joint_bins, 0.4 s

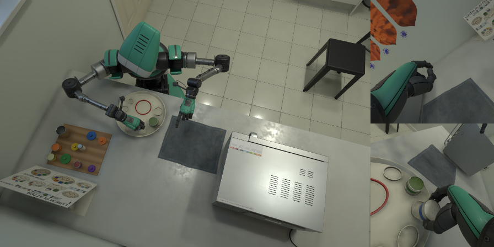R joints 132 53 -92 110 112 -61 -14, 539 -72 86, 0 1 -100, 35 94 1, 47, tips 15 15 124, 24 78 125, 6 78 125, -10 42 56, -22 42 51. L joints 140 77 -82 121 83 -56 31, 589 213 237, 43 -17 -88, -82 33 -47, 0, tips 33 -78 95, 29 -110 121, 5 -40 64, -10 -38 59, -22 -38 54. Torso joints 52. Base. Camera 1110 189 1522, -36 3 -93, 9 100 0

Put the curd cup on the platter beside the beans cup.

122 124 124 132 118 136 135 86 128 128 128 128 128 128 128 128 128 128 128 128 128 128 128 128 128 128 128 128 128 128 0 128 128 128 128 128 128 128 128 128 128 128 128 128 128 128 128 128 128 128
